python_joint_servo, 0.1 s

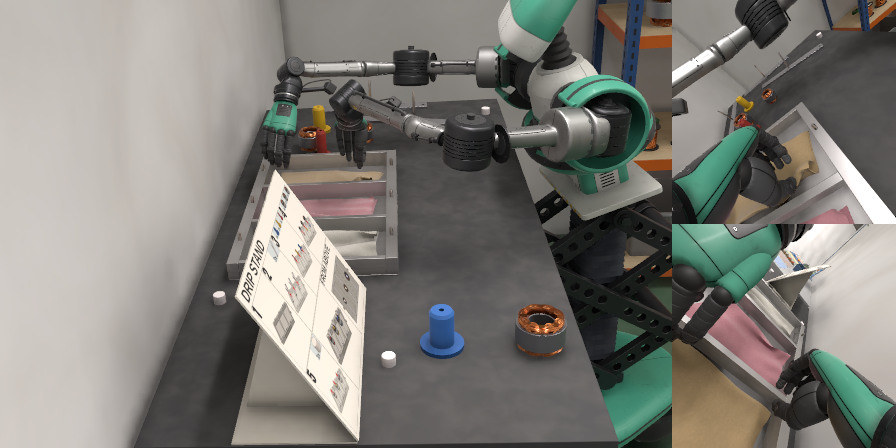R joints 102 28 -73 50 111 -70 -65, 712 -136 92, 19 7 -98, 19 98 11, 14, tips 15 32 124, 21 61 125, 4 61 125, -13 62 122, -27 64 109. L joints 110 15 -89 74 120 -66 -47, 534 -102 85, 1 -2 -100, 19 98 -2, 19, tips 15 -30 125, 21 -63 125, 4 -63 125, -13 -64 122, -28 -66 109. Torso joints 144. Base. Camera 768 1659 845, -8 -88 -46, -99 13 -7
right.servo_j([1.783, 0.497, -1.275, 0.865, 1.937, -1.230, -1.135])
right.gripper.move(0.014)
right.move_thumb(0.015, 0.032, 0.124)
right.move_index(0.021, 0.061, 0.125)
right.move_middle(0.004, 0.061, 0.125)
right.move_ring(-0.013, 0.062, 0.122)
right.move_little(-0.027, 0.064, 0.109)
left.servo_j([1.921, 0.257, -1.547, 1.284, 2.097, -1.150, -0.817])
left.gripper.move(0.019)
left.move_thumb(0.015, -0.030, 0.125)
left.move_index(0.021, -0.063, 0.125)
left.move_middle(0.004, -0.063, 0.125)
left.move_ring(-0.013, -0.064, 0.122)
left.move_little(-0.028, -0.066, 0.109)
torso.move(0.144)
base.move(0.000, 0.000, 0.000)

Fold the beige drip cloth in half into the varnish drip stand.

right.servo_j([1.786, 0.497, -1.275, 0.864, 1.937, -1.232, -1.134])
right.gripper.move(0.015)
right.move_ring(-0.013, 0.061, 0.122)
left.servo_j([1.936, 0.254, -1.574, 1.291, 2.117, -1.129, -0.819])
left.gripper.move(0.012)
left.move_thumb(0.015, -0.034, 0.124)
left.move_index(0.021, -0.061, 0.125)
left.move_middle(0.004, -0.061, 0.125)
left.move_ring(-0.013, -0.061, 0.122)
left.move_little(-0.027, -0.063, 0.109)
